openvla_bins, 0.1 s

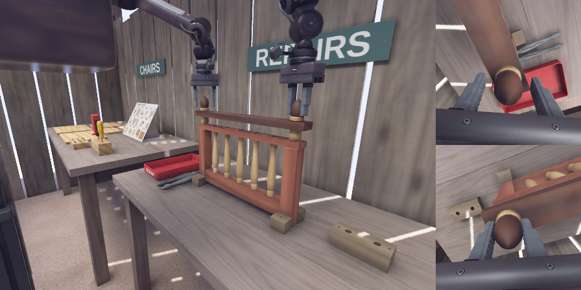R 219 -94 593, 0 97 24, -45 -22 87, 34. L -55 -171 900, 0 97 25, -97 6 -23, 60. Base. Camera 406, 0 -97 -25

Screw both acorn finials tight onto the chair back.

128 128 128 128 128 128 140 128 128 128 128 128 128 139 128 128 128
